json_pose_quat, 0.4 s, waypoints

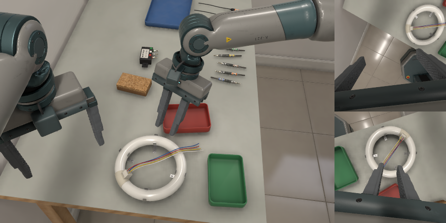R 654 116 166, -7 30 -95, 90 43 7, 33. L 602 367 314, 0 0 -100, 0 -100 0, 128. Camera 254 350 818, 53 -31 -79, -50 -87 1
{"right": {"position": [0.654, 0.116, 0.166], "rotation": [0.110, -0.524, -0.837, -0.113], "gripper": 0.033}, "left": {"position": [0.602, 0.367, 0.314], "rotation": [0.001, 1.000, 0.001, -0.001], "gripper": 0.128}}

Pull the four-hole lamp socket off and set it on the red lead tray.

{"right": {"position": [0.641, 0.222, 0.094], "rotation": [0.150, -0.705, -0.676, -0.155]}, "left": {"rotation": [0.000, 1.000, 0.001, -0.001]}}
